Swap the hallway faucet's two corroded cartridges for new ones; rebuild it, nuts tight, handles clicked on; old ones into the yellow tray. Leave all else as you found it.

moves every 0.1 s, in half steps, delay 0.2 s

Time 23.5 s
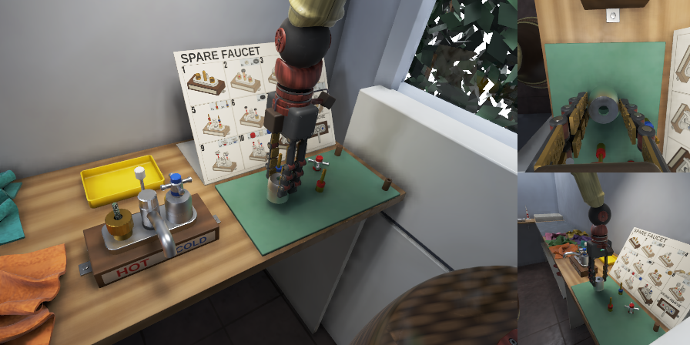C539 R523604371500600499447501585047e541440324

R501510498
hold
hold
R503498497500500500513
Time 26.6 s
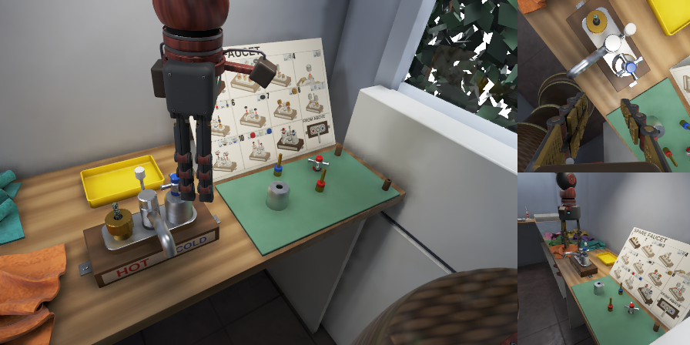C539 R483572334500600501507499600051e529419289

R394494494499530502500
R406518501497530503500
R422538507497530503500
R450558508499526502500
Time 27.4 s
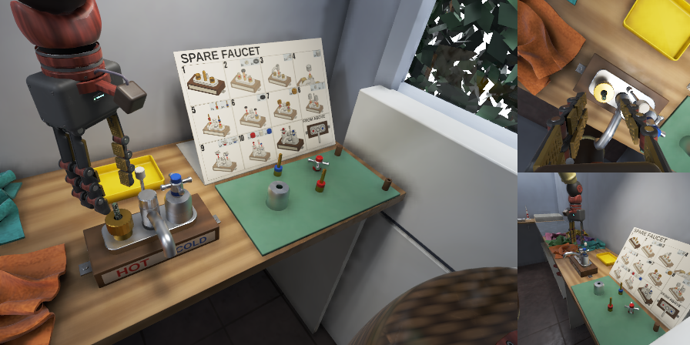C539 R454585334501600499542500591051e508434295

R503550500
R503540500
R503528500502500501481
hold
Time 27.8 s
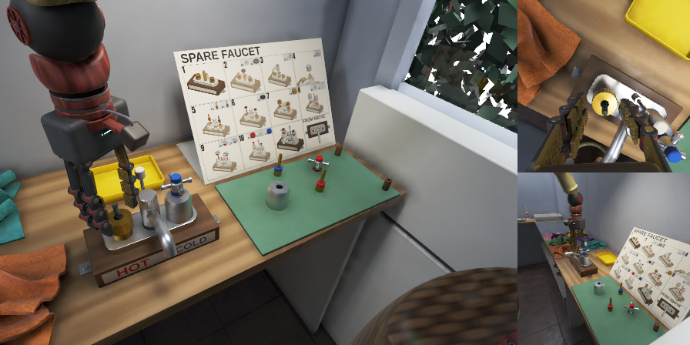C539 R453595334501600499543500590051e504439297

R503502497502498501500
hold
R504498498500500500500
R503496500
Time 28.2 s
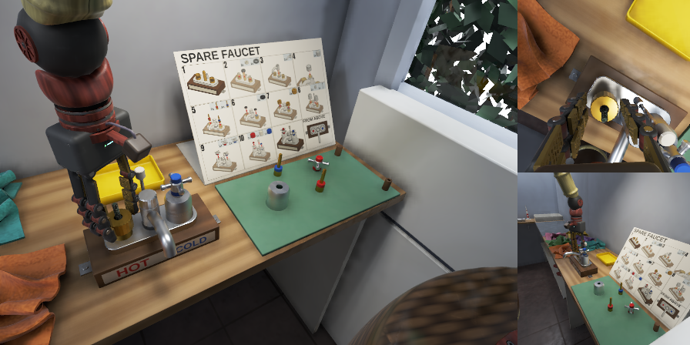C539 R453598334500600500543500590047e503441298

hold
hold
R501496498500456500500
R501496498500410500490
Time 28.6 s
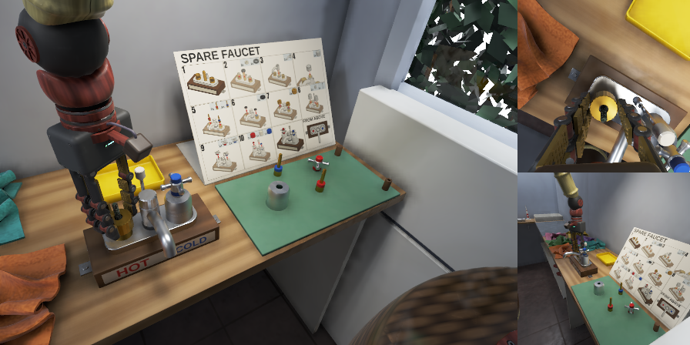C539 R454598334500600500543500590040e503442298

R501496498500386500500
R501496498500386500500
R501496498501386498500
R501496498501386498510
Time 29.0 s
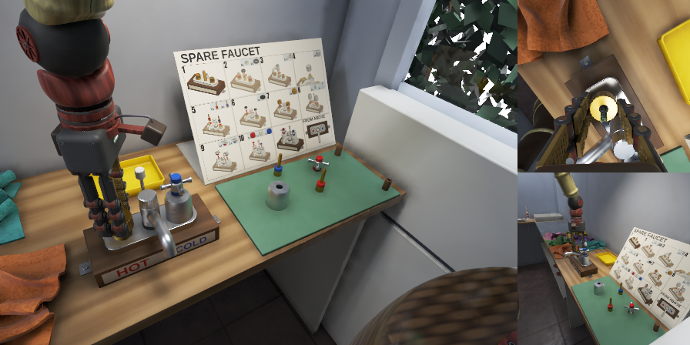C539 R454598334500600500474500597039e503442299

R501496498500384500507
R501496498500392500500
R501496498500432500500
R503496497500480500500
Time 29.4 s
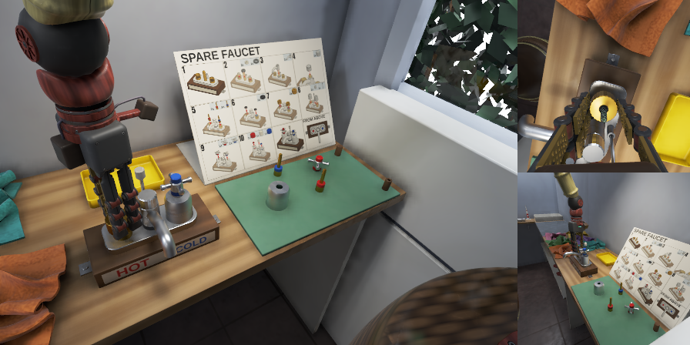C539 R453598334500600500412500548045e503442298

R504496498502540501500
R504496498502588501500
R504496498500610500500
R501496498500614500500
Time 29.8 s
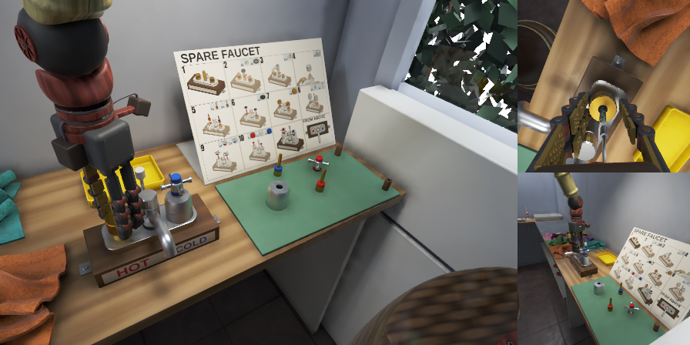C539 R454598334500600500423500564046e503441298

R501496498499614502500
R504496498499614502486
R504496498500614500500
R504496498500608500500
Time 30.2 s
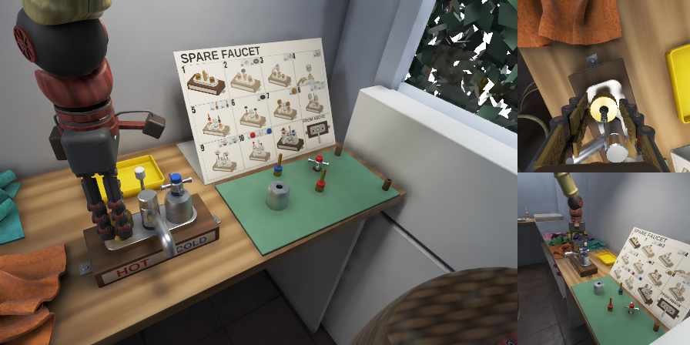C539 R453598334500600500493500600046e503442298

R501496498500568500500
R501496498500520500500
R501496498500460500500
R501496498500414500500
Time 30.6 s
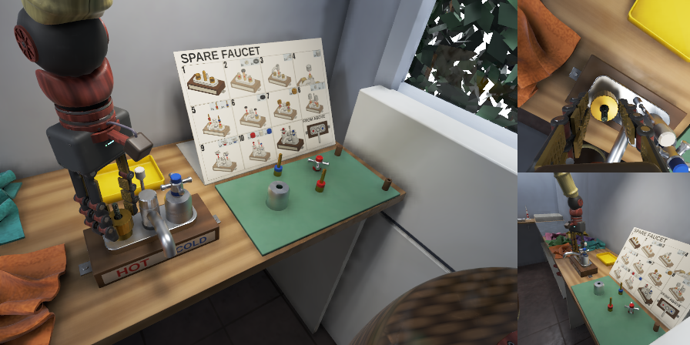C539 R454598334501600500542500591042e503442298

R503496497500390500500
R503496497500384500500
R503498497500384500490
R503498497500386500510
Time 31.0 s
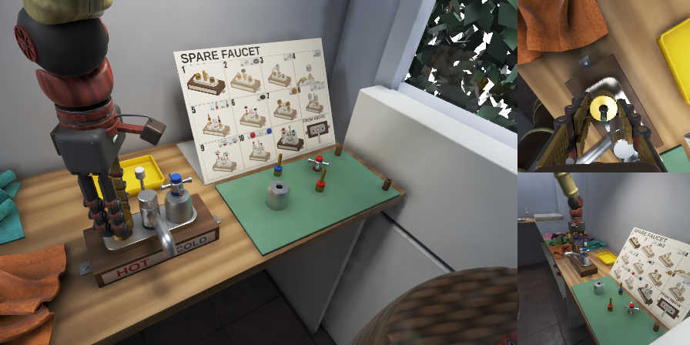C539 R454598334500600500474500597039e503442298

R503498497500386500507
R503498497500392500500
R503498497500432500500
R501496498500482500500
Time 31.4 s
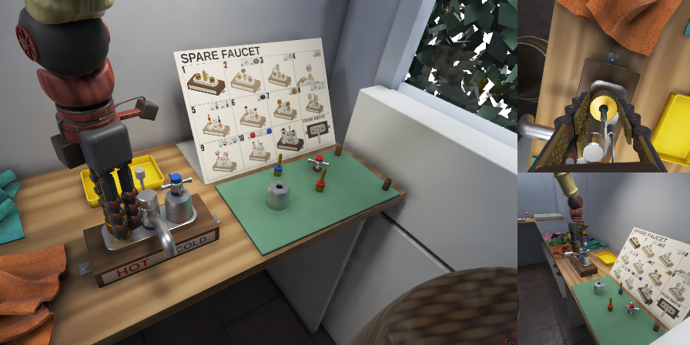C539 R454598334500600500417500556039e503442298

R501494498500540500500
R503494500500586500500
R503496500500610500500
R503496500502614501500
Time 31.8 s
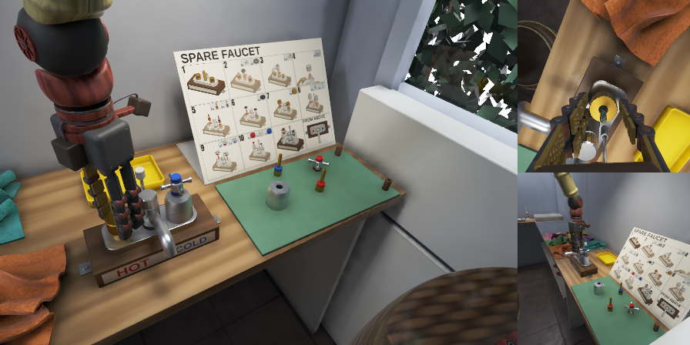C539 R453598334500600500417500556046e503442298

R503498497502614501500
R503496497499614502486
R504496498499614502500
R503496500500608500500
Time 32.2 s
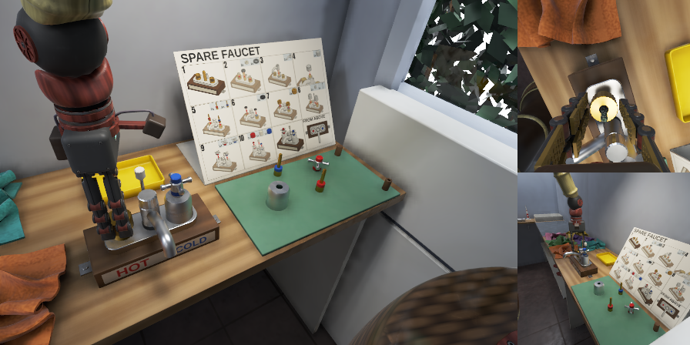C539 R453598334500600500493500600046e503442298

R501498498500570500500
R501496498500520500500
R503496500500458500500
R503496497500412500500
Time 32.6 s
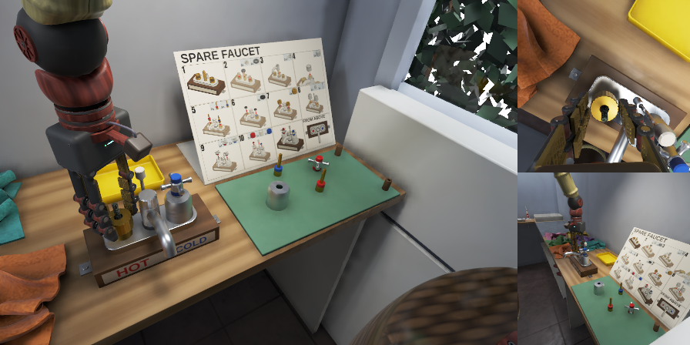C539 R453598334500600500543500590043e503442298

R503496497500390500500
R503496497500386500500
R503496497500386500490
R503496497500386500510
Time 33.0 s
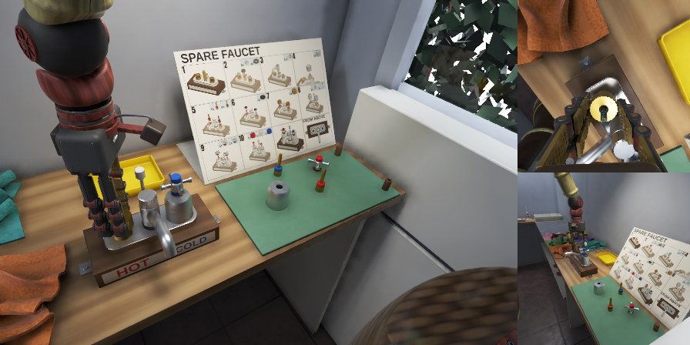C539 R454598334500600500474500597040e503442298

R501496498501386498506
R501496498501392498500
R501496498500430500500
R503496500500480500500
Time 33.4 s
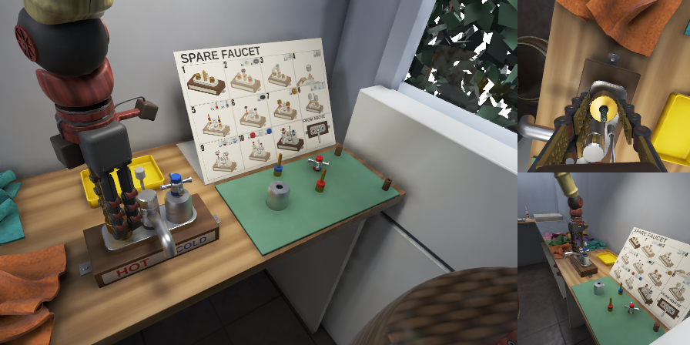C539 R454598334501600500413500549041e503442298

R503496500500542500500
R504496498502588501500
R503496497500610503500
R503496497499614502500
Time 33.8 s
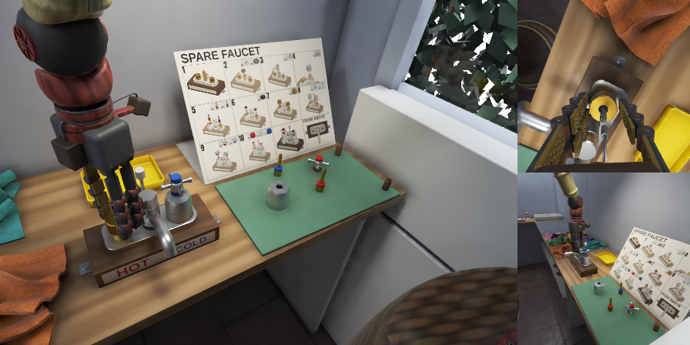C539 R453598334500600500423500564046e503442298

R503496500500614500500
R503496500500614500487
R501496498500614500500
R504496498499606502500
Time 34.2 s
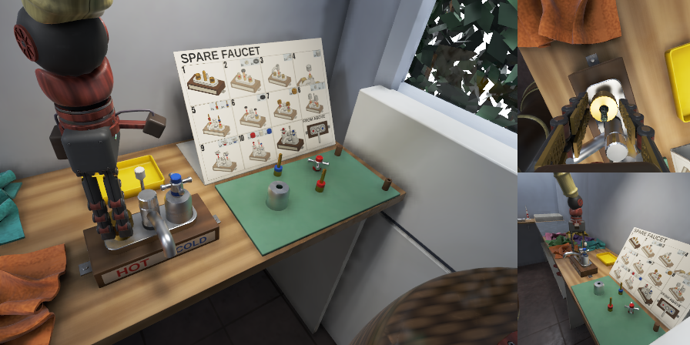C539 R453598334500600500493500600046e503442298

R504496498499568502500
hold
R501496498500504500500
hold
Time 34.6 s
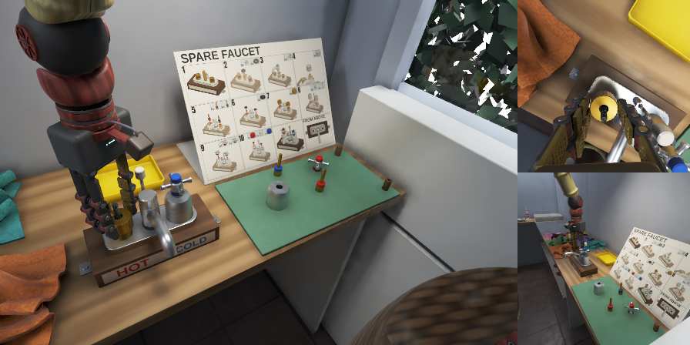C539 R454598334500600500543500590040e504442298

hold
hold
R503496497500500500490
hold
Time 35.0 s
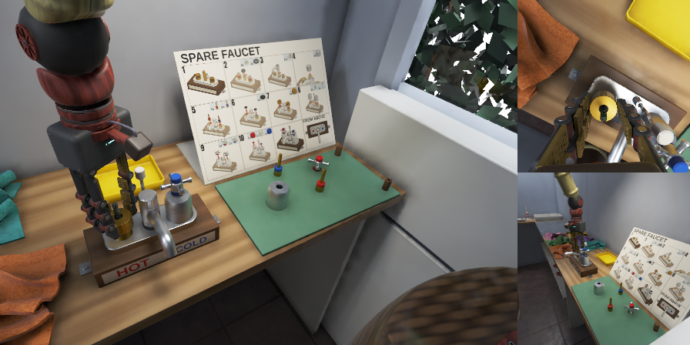C539 R454598334500600500543500590039e504442298

hold
R503496497500454500500
R503496497500410500500
R503496497500388500500
R503498497501386498500
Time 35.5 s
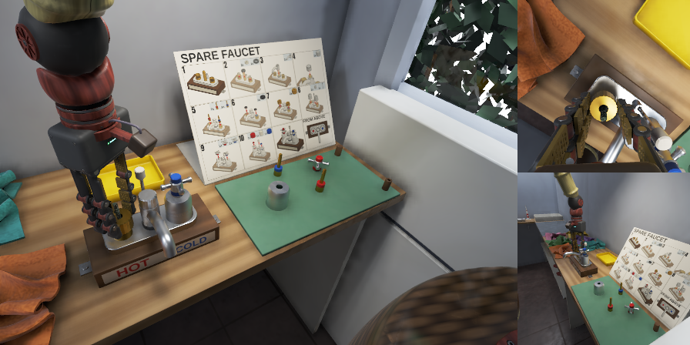C539 R454598334500600500514500599039e504442298

R503498497501384498500
R503498497500384500510
R503498497500386500507
R503498497502394501500
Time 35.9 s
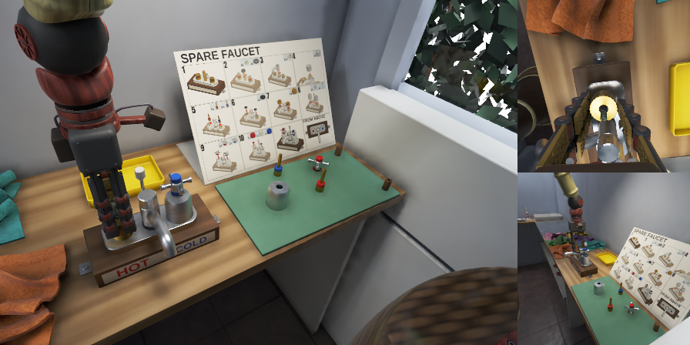C539 R454597334500600500437500578039e504442298

R503498497502432501500
R501496498500480500500
R503494500500540500500
R503494500500586500500
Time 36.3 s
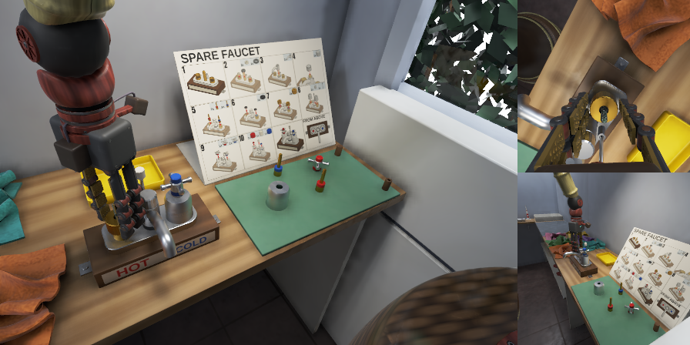C539 R454598334500600500408500539046e504442298

R503496500500610500500
R501496498500614500500
R501496498500614500500
R503496497500614500486
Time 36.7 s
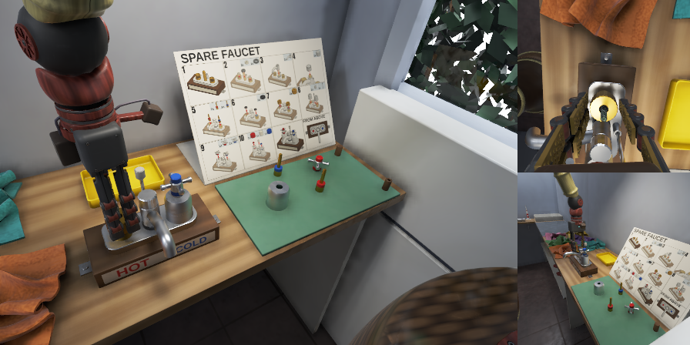C539 R453598334500600500454500589046e504442298

R504496498502616501500
R504496498502608501500
R503496500499568502500
R501496498499518502500
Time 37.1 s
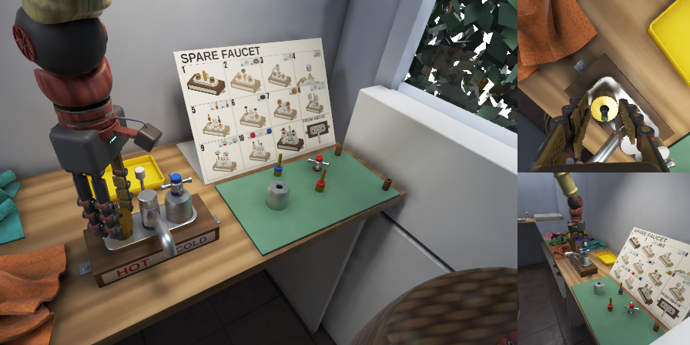C539 R454598334500600500524499597043e504442298

R503496497500460500500
R503496497500414500500
R503496497501390498500
R503496497501386498490
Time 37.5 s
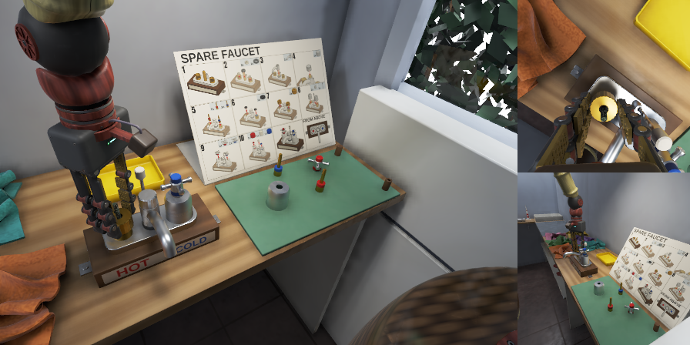C539 R454597334500600500524500597040e504442298

R503496497501386498500
R503498497500386500510
R503498500500386500507
R503498500501392498500
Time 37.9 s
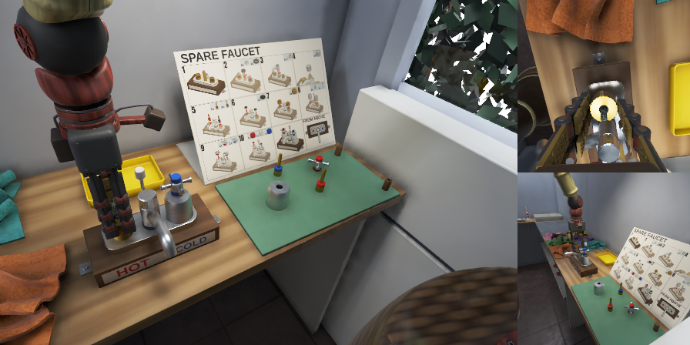C539 R454597334500600500438500578039e504442298

R501498498501430498500
R501496498500480500500
R503496500500542500500
R503496500500588500500
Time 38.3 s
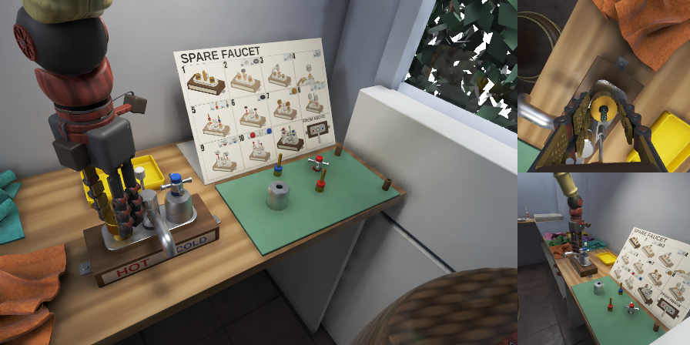C539 R453598334500600500408500539046e504442298

R504496498500610500500
R503496497502614501500
R503496497502614501500
R501496498499614502486
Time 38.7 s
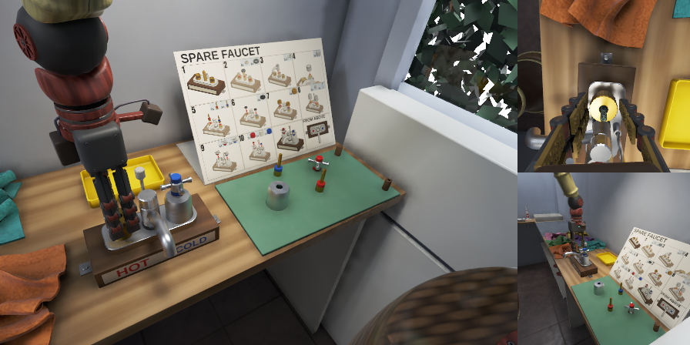C539 R454597334500600500455500589046e504442298

R503496500499614502500
R503496500500606500500
R504496498500568500500
R503496497500520500500
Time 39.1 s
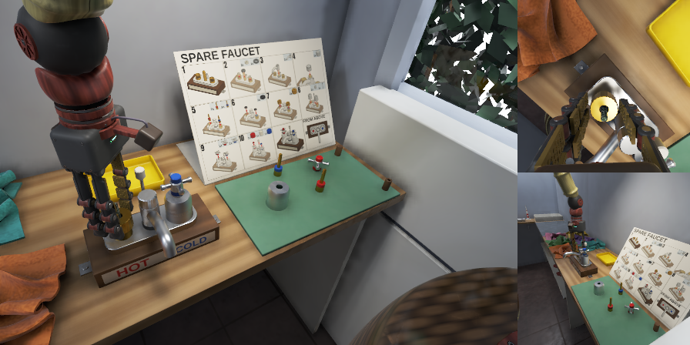C539 R454597334500600500523500597046e504442298

R503496497500460500500
R503496497500412500500
R503496497500390500500
R503496497500386500490
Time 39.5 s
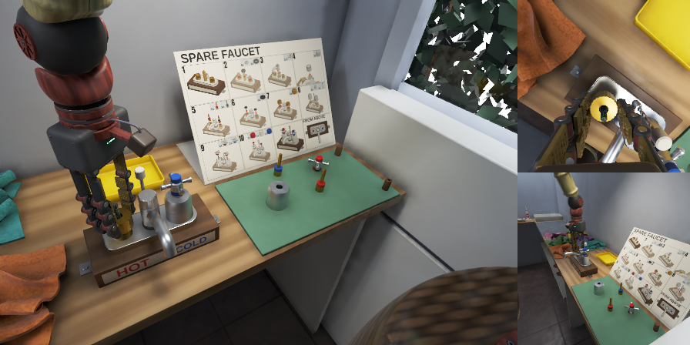C539 R453597334500600500514500599040e504442298

R503496497500386500500
R503496497501386498510
R501498498501386498506
R501498498500392500500
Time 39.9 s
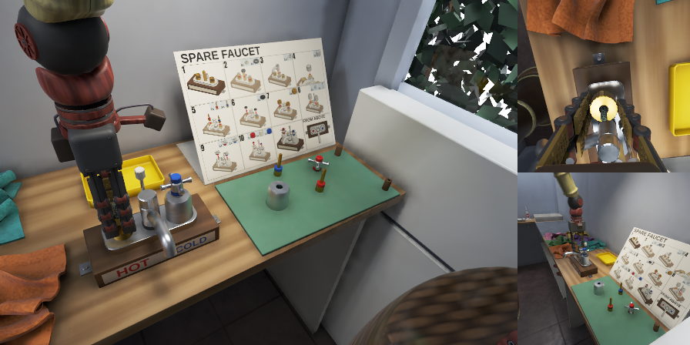C539 R454597334500600500438500578039e504442298

R503496500500430500500
R503496500500480500500
R503496500500542500500
R504496498500588500500
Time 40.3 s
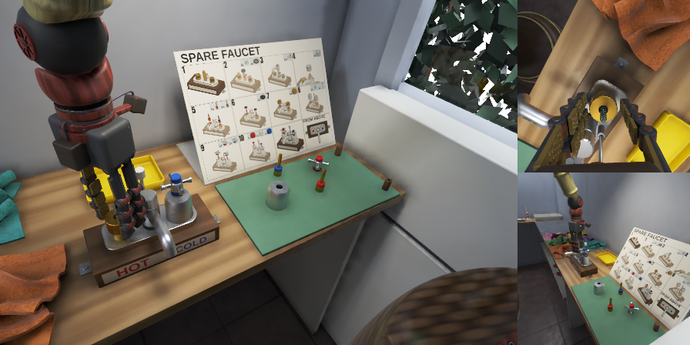C539 R453597334500600500408500539048e504442298

R503496497500610500500
R503496497502614501500
R501496498502614501500
R503496500499614502487
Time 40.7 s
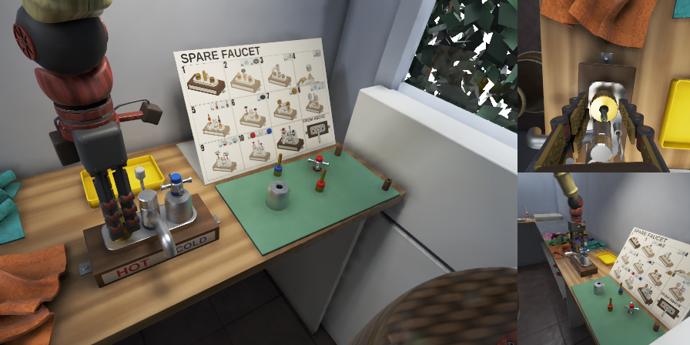C539 R453597334501600500455500589045e504442298

R503496500499614502500
R503496500499606502500
R503496497500568500500
hold
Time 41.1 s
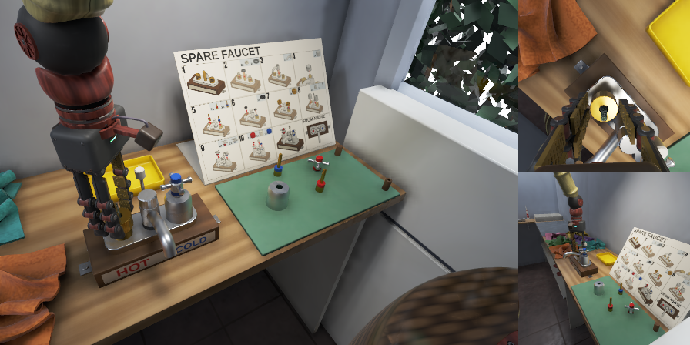C539 R454597334500600500532500595044e504442298

R503496497500504500500
hold
hold
R503496497500454500490
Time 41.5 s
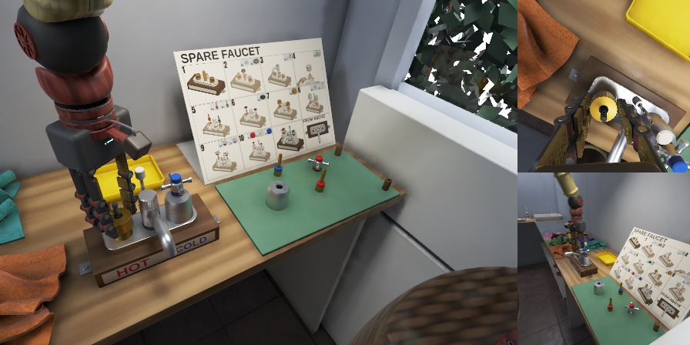C539 R453597334500600500543500590039e504442298

R503496497500410500500
R503496497500388500500
R503496497500386500500
R503496497501384498500
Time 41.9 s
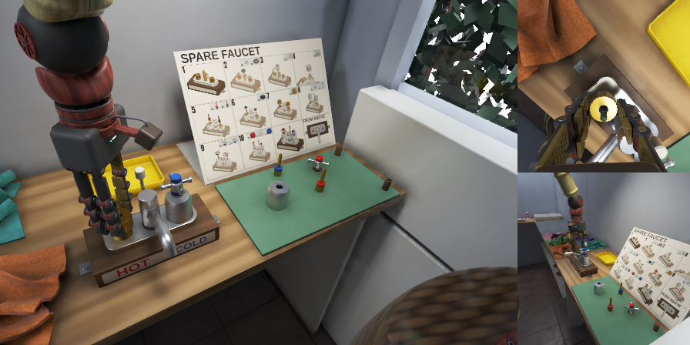C539 R453597334500600500494500600039e504442298

R503496497501386498510
R504498498501386498507
R504498498500392500500
R503496500500430500500
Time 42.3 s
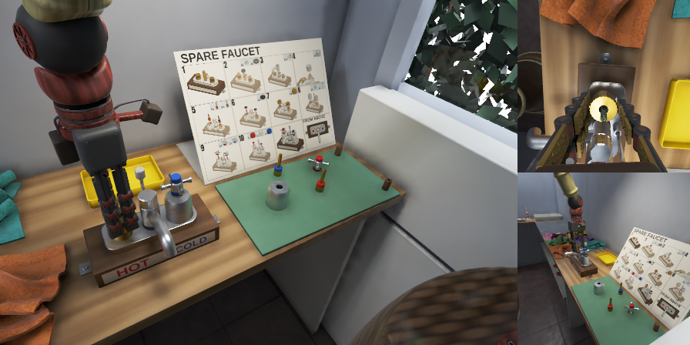C539 R453597334500600500430500572039e504442298

R501494498500480500500
R501494498502542501500
R503496497502588501500
R504496498500610500500
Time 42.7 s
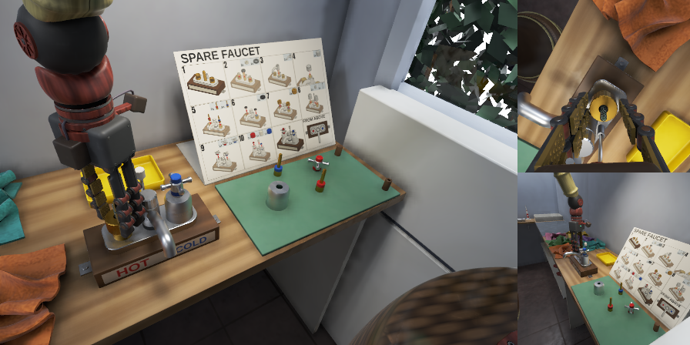C539 R454597334500600500409500542046e504442298

R503496500499614502500
R502496501499614502500
R501498498500614500486
R503498497500614500500
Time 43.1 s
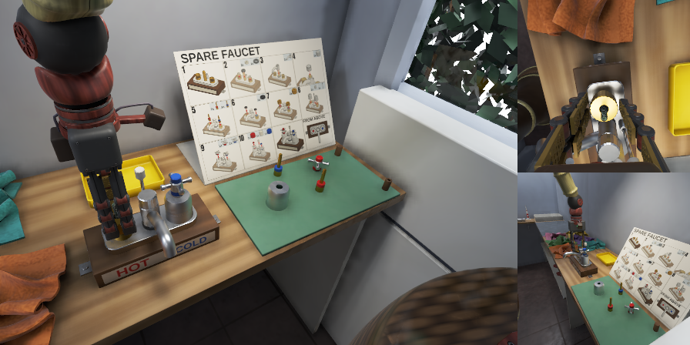C539 R454597334500600500473500596046e504442298

R503496497500606500500
R504494498500568500500
R503496500500520500500
R503496500500460500500
